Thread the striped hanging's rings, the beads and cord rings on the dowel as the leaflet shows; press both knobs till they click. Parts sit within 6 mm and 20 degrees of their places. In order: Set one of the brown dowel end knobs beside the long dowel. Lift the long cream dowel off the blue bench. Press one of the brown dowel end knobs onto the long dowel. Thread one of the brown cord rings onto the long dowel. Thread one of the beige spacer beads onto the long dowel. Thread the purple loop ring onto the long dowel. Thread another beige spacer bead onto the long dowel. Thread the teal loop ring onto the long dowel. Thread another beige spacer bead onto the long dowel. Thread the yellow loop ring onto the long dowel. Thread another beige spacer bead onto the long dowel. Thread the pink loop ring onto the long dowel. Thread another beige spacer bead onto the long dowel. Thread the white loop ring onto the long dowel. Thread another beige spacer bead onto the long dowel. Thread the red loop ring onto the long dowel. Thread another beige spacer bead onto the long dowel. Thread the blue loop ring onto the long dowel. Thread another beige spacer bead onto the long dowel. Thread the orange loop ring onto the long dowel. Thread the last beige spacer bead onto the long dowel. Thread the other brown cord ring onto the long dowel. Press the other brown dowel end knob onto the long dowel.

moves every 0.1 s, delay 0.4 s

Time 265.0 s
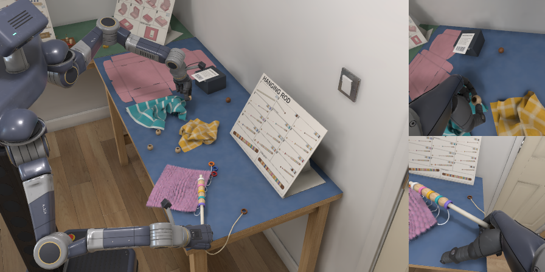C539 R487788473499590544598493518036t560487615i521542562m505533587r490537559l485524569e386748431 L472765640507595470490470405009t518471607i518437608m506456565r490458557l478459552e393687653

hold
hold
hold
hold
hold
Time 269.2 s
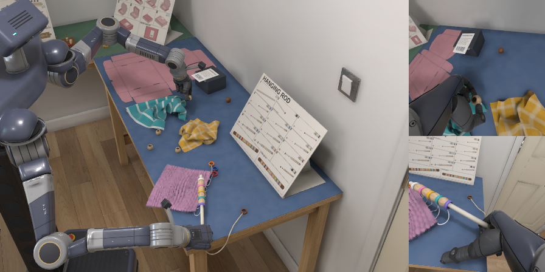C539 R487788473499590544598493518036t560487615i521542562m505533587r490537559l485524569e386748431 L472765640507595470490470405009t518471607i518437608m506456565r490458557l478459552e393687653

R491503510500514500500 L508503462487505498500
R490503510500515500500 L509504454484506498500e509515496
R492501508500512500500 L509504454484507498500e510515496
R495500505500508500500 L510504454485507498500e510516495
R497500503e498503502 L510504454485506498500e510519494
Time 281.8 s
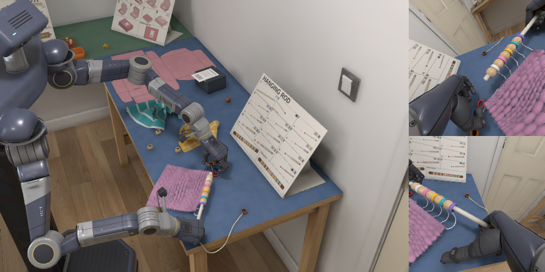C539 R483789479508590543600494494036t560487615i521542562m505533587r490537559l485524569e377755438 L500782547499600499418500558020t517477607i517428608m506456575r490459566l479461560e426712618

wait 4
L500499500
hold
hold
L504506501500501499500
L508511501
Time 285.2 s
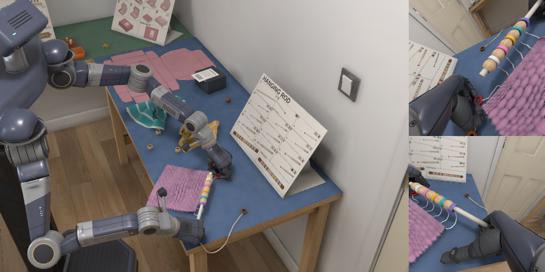C539 R483789479508590543600494494036t560487615i521542562m505533587r490537559l485524569e377755438 L504790546500600500419500559010t518472606i518438608m506456574r490459566l479461559e427718612

Lm500500497r500500497l501499498
Lm500500497r500499497l500500498
hold
Lm500500497r500499498l500500498
R503499500500498499500 L499496500
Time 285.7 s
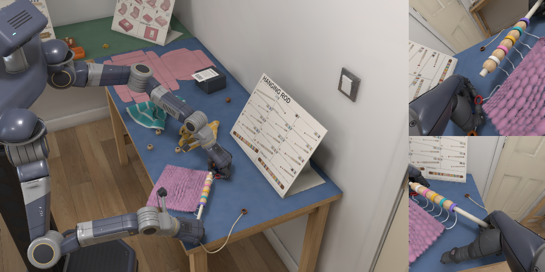C539 R483789480508590543600494494036t560487615i521542562m505533587r490537559l485524569e377755438 L504790546500600500419500559009t518471607i518438609m506456569r490459561l479460555e427718612

R511497499500494499500 L499489500
R515496498501492499500 L499482500500498501500e503487503
R513496498501493499500 L498481499498496504500
R509496498501496499500 L497483498497494507500
R504497500500498499500 L496487498495491509500
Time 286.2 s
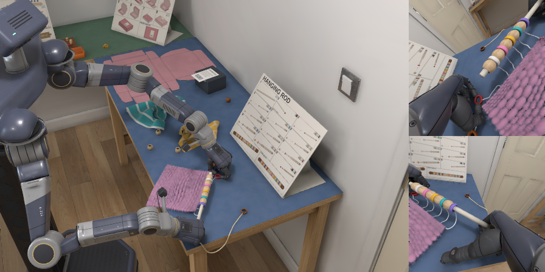C539 R484790479508590543600493496036t560487615i521542562m505533587r490537559l485524569e380753436 L504789546500600500419500559009t518470607i518438609m506456565r490458558l479460553e427717613

R501498501 L496491497494489511500
L496493497494488512500
L496493498494488512500
L496493498494488512500
L495493497494488512500
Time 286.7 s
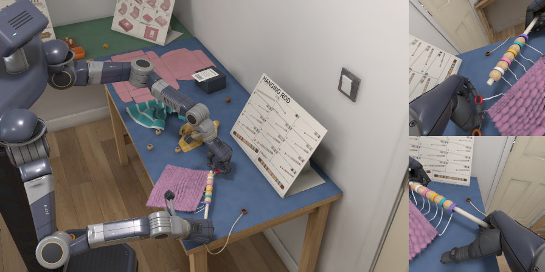C539 R490788479505590544600492506036t560487615i521542562m505533587r490537559l485524569e386750434 L503781545489599493413494549009t518470607i518438609m506456565r490458558l479460552e429713612

R499499500 L495494497494488512500
L496494498494488512500
L496494498494488512500e502497495
L496495499494488512500
L496496500494488512500
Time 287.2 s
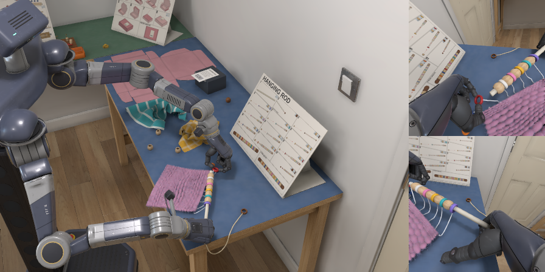C539 R490788479505590544600492505036t560487615i521542562m505533587r490537559l485524569e386750434 L501778542471593477407478530009t518470607i518438609m506456565r490458558l479460552e430713610

L497497500494488512500
L498498500494488512500
L498499501493488512500
L498500502493488512500
L498500502494488511500
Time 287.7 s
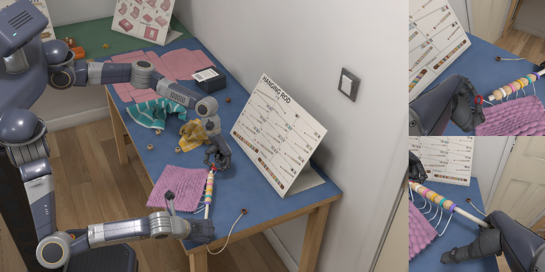C539 R490788478505590544600492505036t560487615i521542562m505533587r490537559l485524569e386750434 L499775541458581458409459512009t518470607i518438609m506456565r490458558l479460552e430712608

L498499501494488511500
L498499502494488512500
L498500501494488512500
L498500501494488512500
L497499501494488512500
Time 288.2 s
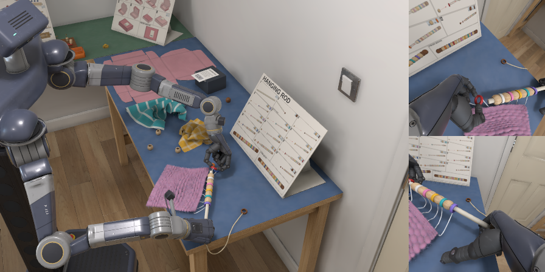C539 R490788479505590544600492505036t560487615i521542562m505533587r490537559l485524569e386750434 L498774540454565439419441498009t518470607i518438609m506456565r490458558l479460552e430715607

L497499501494488512500e498502500
L497500501494488512500
L497500502494488512500
L497500501493488512500
L497499501493488512500
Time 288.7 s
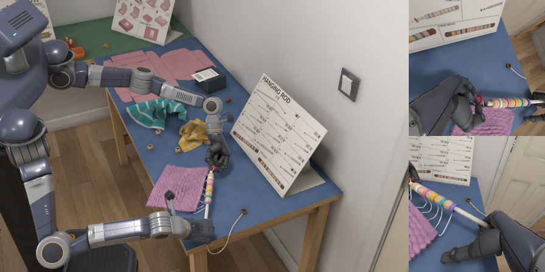C539 R490788479505590544600492505036t560487615i521542562m505533587r490537559l485524569e386750434 L498773539458546422437423489009t518470607i518438609m506456565r490458558l479460552e429718607

L496499501494488512500
L496499501494488512500
L496499500494488511500
L496500501494488511500
L497500500494489511500
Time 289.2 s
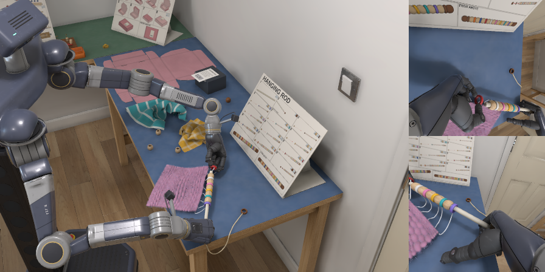C539 R490788479505590544600492505036t560487615i521542562m505533587r490537559l485524569e386750434 L497773539469527409459410488009t518470607i518438609m506456565r490458558l479460552e427721609

L497499500495490510500e497503504
L497499500496493507500
L498499501498496503500
hold
hold
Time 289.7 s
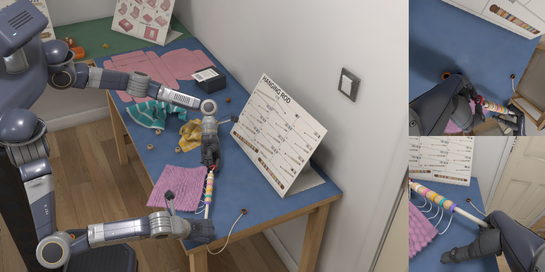C539 R490788479505590544600492505036t560487615i521542562m505533587r490537559l485524569e386750434 L497773539486511402481402492009t518470607i518438609m506456565r490458558l479460552e424725612

hold
hold
hold
L497498497499500500500
L495497493498499501500
L495498491498499500500
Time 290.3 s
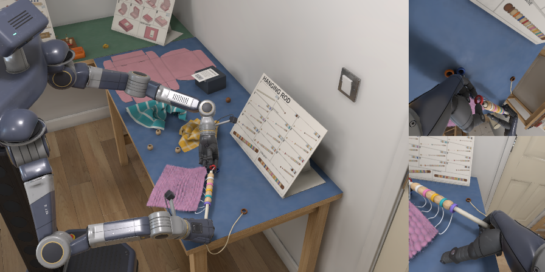C539 R490788479505590544600492505036t560487615i521542562m505533587r490537559l485524569e386750434 L496773539491508401486401493008t518470607i518438609m506456565r490458558l479460552e423726613

L497500491
L497500490
L498500490
L498500489
L498500489
L497500488
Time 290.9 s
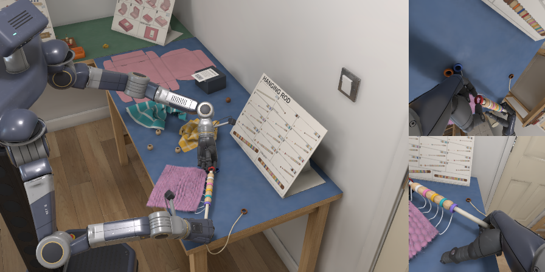C539 R490788479505590544600492505036t560487615i521542562m505533587r490537559l485524569e386750434 L495772535492506401486401495008t518470607i518438609m506456565r490458558l479460552e423727612

L497500489
L498499493
hold
hold
hold
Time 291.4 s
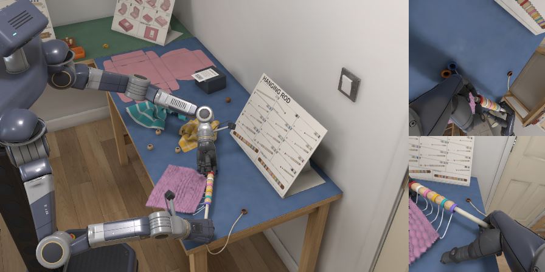C539 R490788479505590544600492505036t560487615i521542562m505533587r490537559l485524569e386750434 L495773528492506401486401495008t518470607i518438609m506456565r490458558l479460552e424728610

hold
hold
hold
Lt500496498i501507497m500499500r500499499l500499500
Lt500498499i500504498m500500501r500500501l500500501
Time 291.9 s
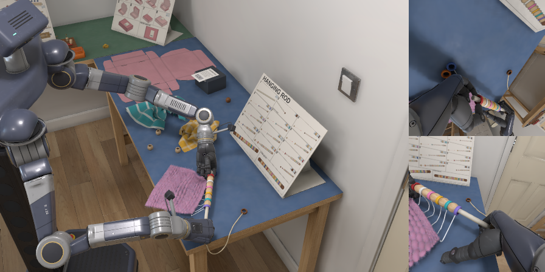C539 R490788479505590544600492505036t560487615i521542562m505533587r490537559l485524569e386750434 L495773527492506401486401495008t518470607i518438609m506456565r490458558l479460552e424728609

Lt499503499i499498498m500500505r500500502
Lt499506501i499492499m500500506r500502506l501502506
Lt499507500i499491499m500500506r500501504l500501504
Lm500500506
Lt500502499r500500502l500500502
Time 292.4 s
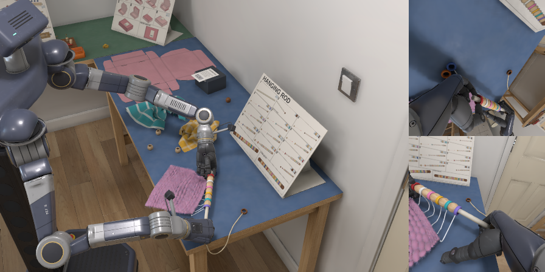C539 R490788479505590544600492505036t560487615i521542562m505533587r490537559l485524569e386750434 L495773527492506401486401495009t518471607i518438608m506456566r490458558l478459553e424728609

hold
Lr500500502
Lr500500502l500500501
L499499502
L500499510
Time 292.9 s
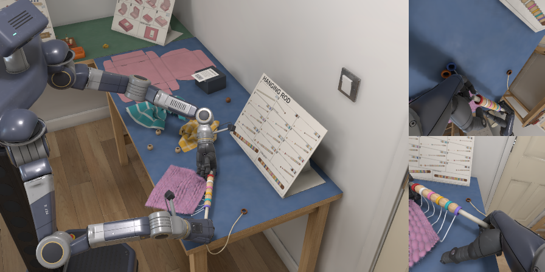C539 R490788479505590544600492505036t560487615i521542562m505533587r490537559l485524569e386750434 L495773527492506401486401495020t517478606i517429607m506456574r490460564l478461558e424728609

L500498520
L499496527502500499500e498494514
L497495530505501499500
L494492533510502497500
L490491535513503496500
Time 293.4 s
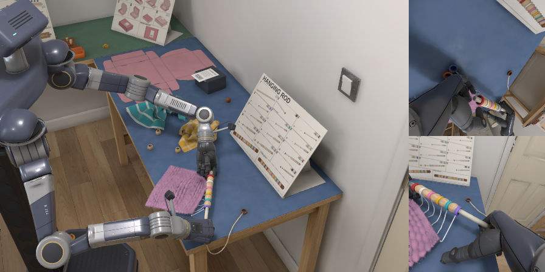C539 R490788478505590544600492505036t560487615i521542562m505533587r490537559l485524569e386750434 L495772531492506401486401495020t517478606i517429607m506456575r490460566l478461559e423728611

L488489536515504495500
L487490536516504495500e495476525
L488490536517504495500
L488489536517504495500
L487489536516504495500
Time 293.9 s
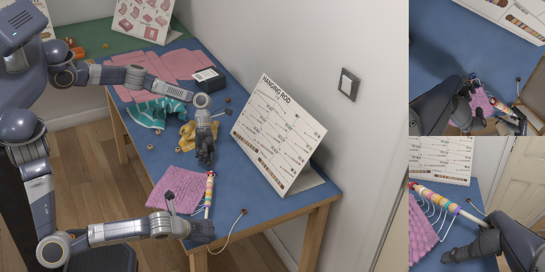C539 R490788479505590544600492505036t560487615i521542562m505533587r490537559l485524569e386750434 L491769549489525404480405477020t517478606i517429607m506456575r490460566l478461559e419721625

L487489536516504495500
L486490536517504495500e490474517
L486491535517504495500e489473516
L483495532517504495500e488479514
L479500529517504496500e487482513
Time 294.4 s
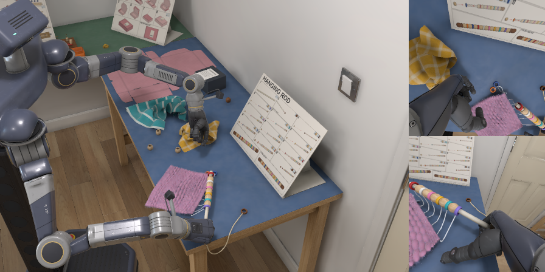C539 R490788479505590544600492505036t560487615i521542562m505533587r490537559l485524569e386750434 L484765569486555418470419451020t517478606i517429607m506456575r490460566l478461559e414708637

L474506526516504495500e485484513
L470511524516504495500e486485512
L468513522516504495500
L467514521517504495500
L468514521517504495500
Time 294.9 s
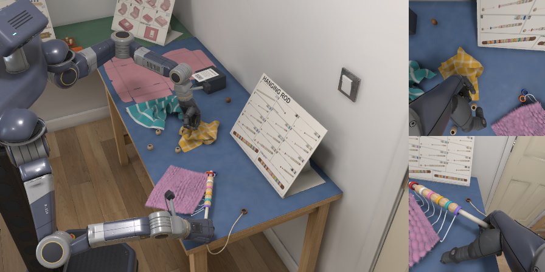C539 R490788479505590544600492505036t560487615i521542562m505533587r490537559l485524569e386749434 L474765587487579440459441430020t517478606i517429607m506456575r490460566l478461559e406696645

L467515521517503495500e492491504
Re502497498 L467515521517503495500e494491503
L467515521517504496500e496495503
L469515520516504496500e498499502
L471514518514503496500e500503500
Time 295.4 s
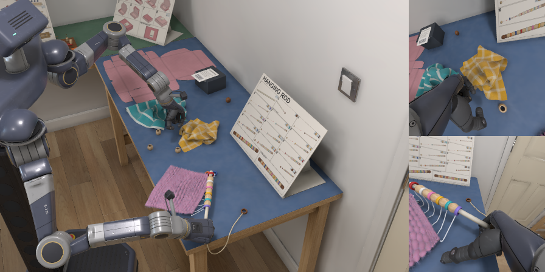C539 R490788479505590544600492505036t560487615i521542562m505533587r490537559l485524569e386750434 L457773600492595469449470419020t517478606i517429607m506456575r490460566l478461559e398690650

L478510513511502496500
L485507509508502497500
L491504505
L496501502502500500500
hold
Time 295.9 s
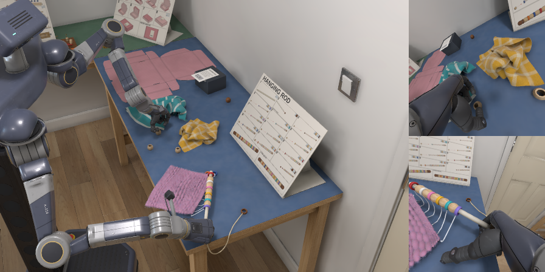C539 R490788479505590544600492505036t560487615i521542562m505533587r490537559l485524569e386749433 L441781611499600496443496418020t517478606i517429607m506456575r490460566l478461559e397689651

hold
hold
hold
L500505500500506500500
L500511500499512500500
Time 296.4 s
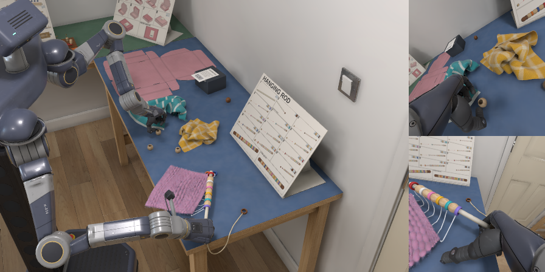C539 R490788479505590544600492505036t560487615i521542562m505533587r490537559l485524569e386749433 L439782612500600500442500418020t517478606i517429607m506456575r490460566l478461559e397691651

L500514500499510500500
L499514500500505500500
L499511500
L500507500500501499500
L499503500e498507500
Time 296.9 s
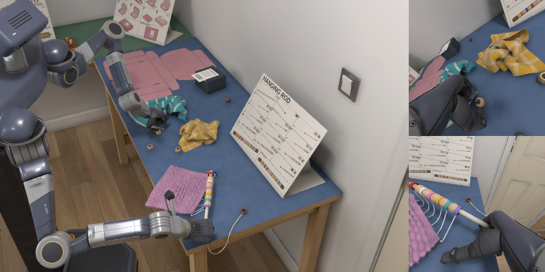C539 R490788479505590544600492505036t560487615i521542562m505533587r490537559l485524569e386749433 L440786612500600500433499426020t517478606i517429607m506456575r490460566l478461559e395691652

Le497506501
hold
hold
hold
Lt500495500i500505500
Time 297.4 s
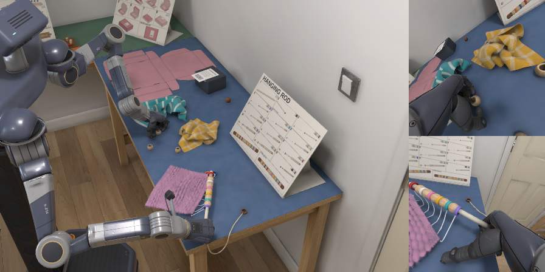C539 R490788479505590544600492505036t560487615i521542562m505533587r490537559l485524569e386749433 L440790612500600500431500427020t517478606i517429607m506456574r490460566l478461559e395695652

hold
hold
Li500505500
Lt500499500
Lt501498500i501505500
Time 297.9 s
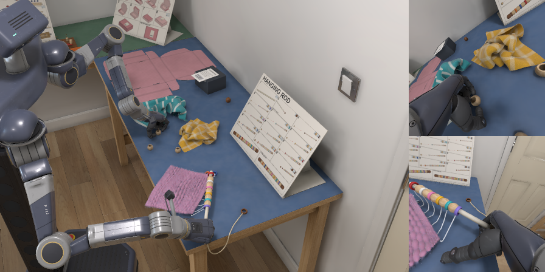C539 R490788479505590544600492505036t560487615i521542562m505533587r490537559l485524569e386750433 L440790612500600500432500427015t517474606i517432607m506456575r490460566l478461559e395695652

Li500501500
Lt500499499i500502499m500500499
Lt500498498i501503498m500500497r500500497l501500497
hold
Lt500497499i501504499m500500497r500500497
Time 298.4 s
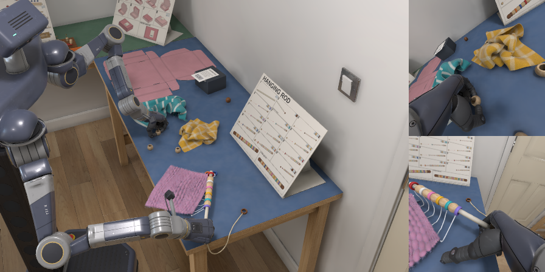C539 R490788479505590544600492505036t560487615i521542562m505533587r490537559l485524569e386750433 L440790612500600500432500427011t518472607i518437608m506456575r490460566l478461559e395695652

Lm500500497r500500497l501500498
Lm500500497l500500498
Lm500500497r500500497l500500498
Li500505498m500500497r500500497l500499498
L500496500
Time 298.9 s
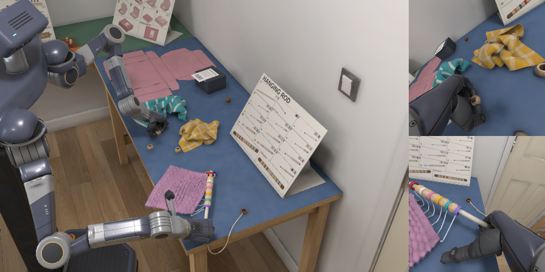C539 R490788479505590544600492505036t560487615i521542562m505533587r490537559l485524569e386750433 L440790612500600500432500427009t518471606i518437608m506456571r490460562l479461556e395695652

L500490500m500500497r499499498l500499498
L500483499
L501478498498499501500e498482500
L505476495496499502500r500498499l500499500e497479501
L510476491493499502500e497480500
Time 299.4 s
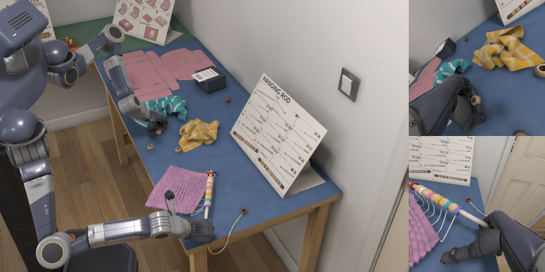C539 R490788479505590544600492505036t560487615i521542562m505533587r490537559l485524569e386750433 L440788612500600500431500427009t518470606i518437608m507456566r490460558l479460553e394694652

L514477487491498503500
L517478485490498503500
L516482486490499503500
L511488490492499503500
L506493494495499501500
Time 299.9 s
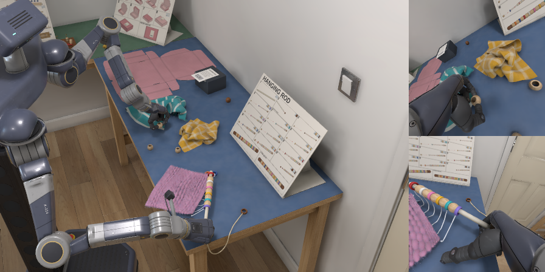C539 R490788479505590544600492505036t560487615i521542562m505533587r490537559l485524569e386749433 L444776608497599490433491426009t518470606i518437608m507456565r490457557l478459552e393684652

hold
hold
L499499500
hold
hold
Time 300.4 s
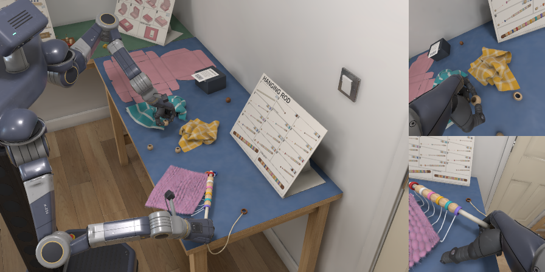C539 R490788479505590544600492505036t560487615i521542562m505533587r490537559l485524569e386749433 L450770603494597478435480427009t518470606i518437608m507456565r490457557l478459552e393682652

Re502503498 L499499500e500499499
Re503507497 Le498501499
Re503508497 Le497504500
Re503506497 Le498504500
L499500500
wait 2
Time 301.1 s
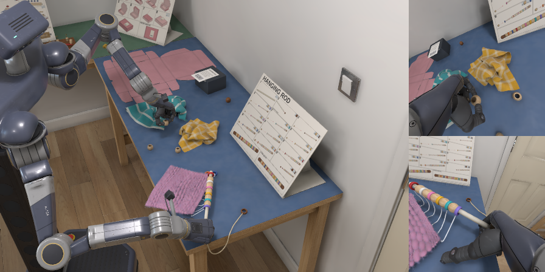C539 R490788479505590544600492505036t560487615i521542562m505533587r490537559l485524569e386751432 L450770603494597478435480427009t518470606i518437608m507456565r490457557l478459552e392683652

hold
hold
R499500509501501500500 L510500490492500501500
R500501517 L520501480485500503500
R500501520501502500500 L525502476482500503500
R500500520 L525502475482500502500
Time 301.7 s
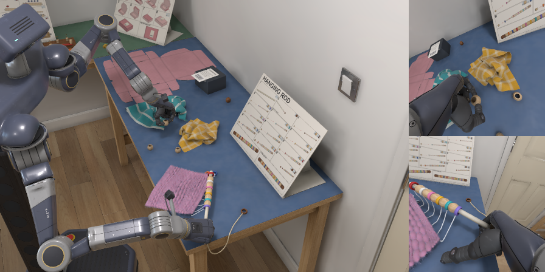C539 R490788479505590544600492505036t560487615i521542562m505533587r490537559l485524569e387752432 L450770603494597478435480427009t518470606i518437608m507456565r490457557l478459552e391684652

R499500518501502500500 L524501475482499502500e511521496
R499500515501502500500 L524501475482500502500e511523495
R499500511500502500500 L524502476481500502500e511527494
R500500507 L524503475481499502500e511527493
L524502475482499502500e513528490
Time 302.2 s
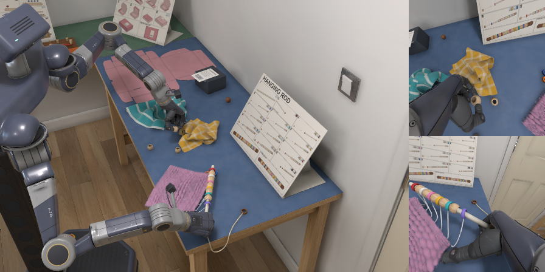C539 R490789488506589545600492502036t560487615i521542562m505533587r490537559l485524569e388755435 L462771590490585449437455437009t518470606i518437608m507456565r490457557l478459552e396694652

R499499500 L523502475482500502500
L523503475482500502500
L524503475482499502500
L524503475482499502500
L524503475482499502500
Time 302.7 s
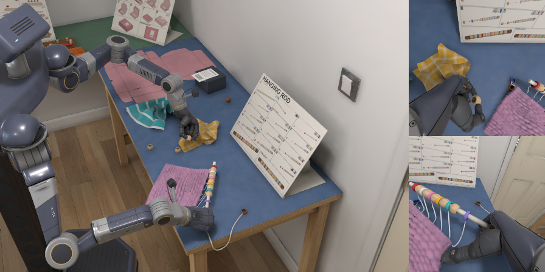C539 R490789492506589545600493500036t560487615i521542562m505533587r490537559l485524569e389756437 L476771575487562423440433456009t518470606i518437608m507456565r490457557l478459552e402709647

L524503474482500503500
L523503474483500503500
L522503475483499502500e517518469
L520503477484499501500
L515502483488499501500
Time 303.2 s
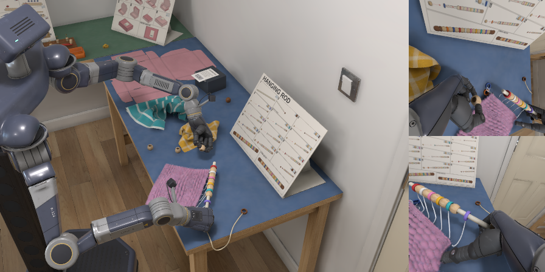C539 R490789492507589545600493500036t560487615i521542562m505533587r490537559l485524569e389756437 L490772561485532406443420482009t518470606i518437608m507456565r490457557l478459552e410726635

L509501489493499501500
L504499495497499500500t499499499
hold
L499499500
hold
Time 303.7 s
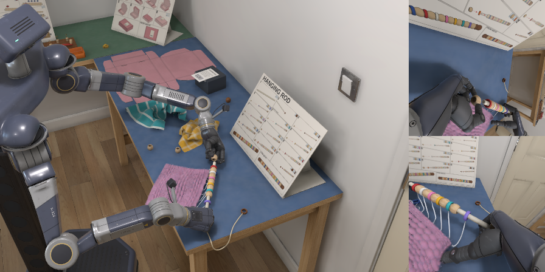C539 R490789492506589545600493500036t560487615i521542562m505533587r490537559l485524569e389756437 L500773550485508401446416502009t518470606i518437608m507456565r490457557l478459552e417733621

hold
L498496499504501500500
L497494498507501499500
L497496495506501499500
L497499492
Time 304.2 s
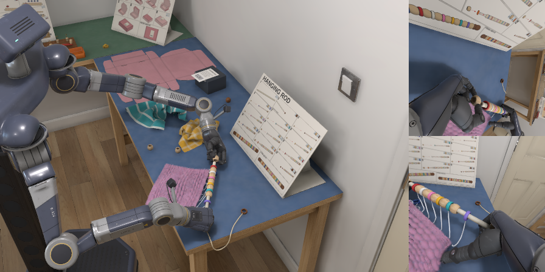C539 R490789492506589545600493500036t560487615i521542562m505533587r490537559l485524569e389756437 L501773550486507401446416502009t517471606i518437608m507456565r490457557l478459552e418733621

L497500490
L497500489
L497500489
L497500490
L497500490
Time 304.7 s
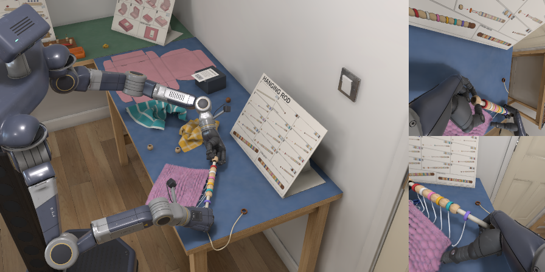C539 R490789492506589545600493500036t560487615i521542562m505533587r490537559l485524569e389756437 L500772546484514402445416497009t517471606i518437608m507456565r490457557l478459552e419731621

L497500490
L497500490
L497500491
L498500494
hold
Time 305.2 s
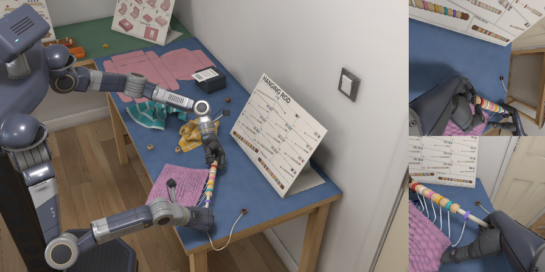C539 R490789492507589545600493500036t560487615i521542562m505533587r490537559l485524569e389756437 L499772541484514402445416497009t517471606i518437608m507456565r490457557l478459552e419731620

L498499498
Le502497500
hold
hold
hold
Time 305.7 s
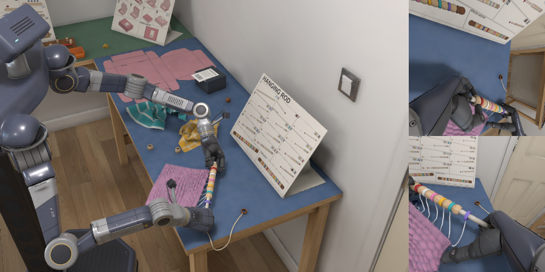C539 R490789491507589545600493500036t560487615i521542562m505533587r490537559l485524569e389756437 L499773538484514402445416497009t517471606i518437608m506456564r490457557l478459552e420732619

hold
hold
hold
hold
hold
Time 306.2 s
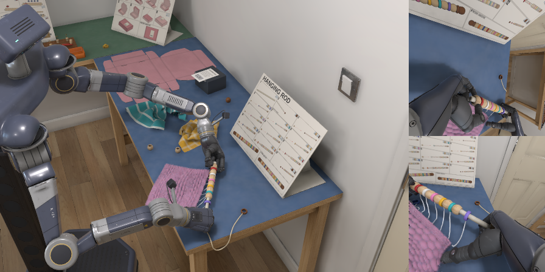C539 R490789491507589545600493500036t560487615i521542562m505533587r490537559l485524569e389756437 L499773538484514402445416497009t517471606i518437608m506456564r490457557l478459552e420731619

hold
hold
hold
hold
hold
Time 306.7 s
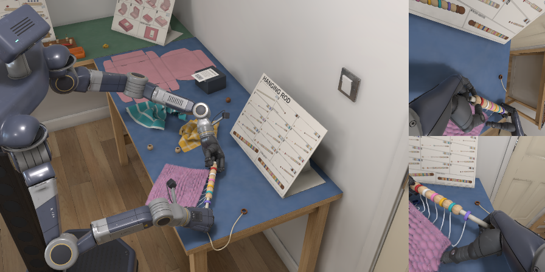C539 R490789491507589545600493500036t560487615i521542562m505533587r490537559l485524569e389756437 L499773538484514402445416497009t517471606i518437608m506456564r490457557l478459552e420731619

hold
hold
hold
hold
hold
